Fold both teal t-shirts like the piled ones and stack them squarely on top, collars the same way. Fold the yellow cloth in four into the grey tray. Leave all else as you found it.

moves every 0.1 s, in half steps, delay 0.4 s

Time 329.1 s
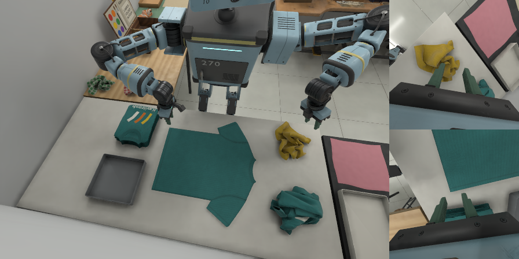C559 R463708393500600500480500402035e398635431 L632690369530595490538478410043e666604421

L479530515505502516500e515552513
L473528514505504514500e512554507
L467528512505506514500e508556500
L460524508505508514500e508554498
L456524506505510514500e506550494
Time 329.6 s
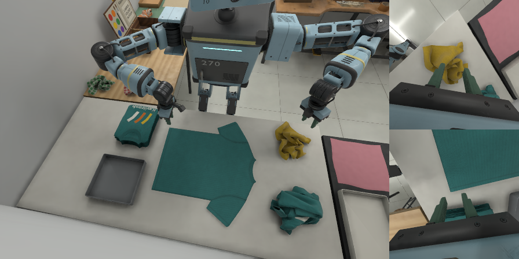C559 R463708393500600500480500402035e398635431 L632697375518598494544487411043e673616430

L452522505503512514500e499544484
L452518503503514512500e495540480
L452514501503516510500
L450514501503518510500
L452508499502518508500e490528469
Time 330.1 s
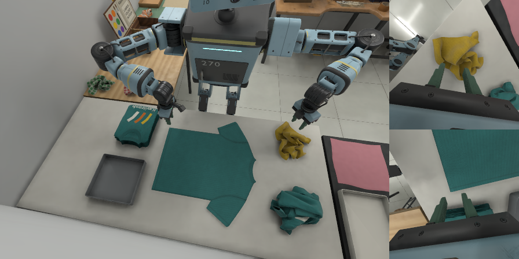C559 R463708393500600500480500402035e398635431 L622705378505600498538496408043e675631429

L454508499502518506500
L452506499500520506500
L454504501500520504500e486516465
L462502500500518502500e486510467
L464500498500518502500e484506465
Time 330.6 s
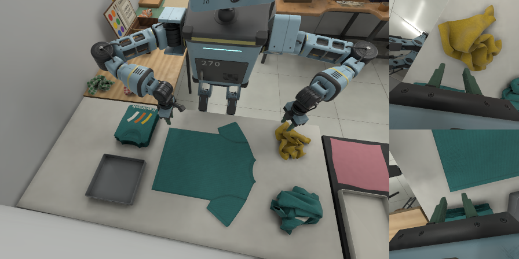C559 R463708393500600500480500402035e398635431 L609708378496600500524501403043e674641423

L468500500500518500500e484504467
L472498500500518500500e484500469
L476498499500516498500e486498471
L480498499498514498500e487496475
L482496499498514498500e487494477
